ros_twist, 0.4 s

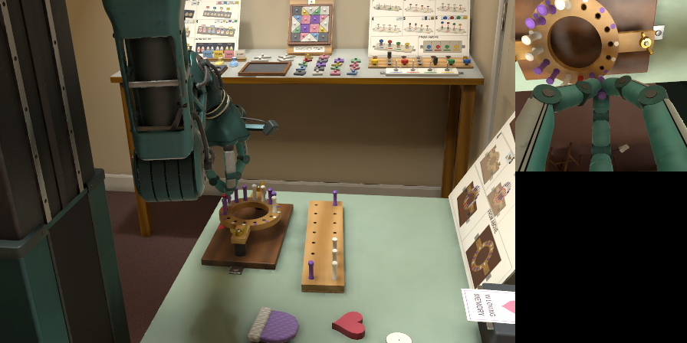R 62 344 126, 1 0 -100, -56 -83 0, 1, tips 0 -9 151, 8 5 152, -7 4 152. Base. Camera 336 -643 595, -19 90 -40, 98 19 -5

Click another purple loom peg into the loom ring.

twist: {linear: {x: -0.003, y: -0.002, z: -0.055}, angular: {x: 0.00, y: 0.00, z: 0.04}}
gripper: {position: 0.015}
thumb: {thumb_x: 0.000, thumb_y: 0.000, thumb_z: 0.000}
index: {index_x: 0.000, index_y: 0.000, index_z: 0.000}
middle: {middle_x: 0.000, middle_y: 0.000, middle_z: 0.000}
cmd_vel: {linear: {x: 0.000, y: 0.000}, angular: {z: 0.000}}
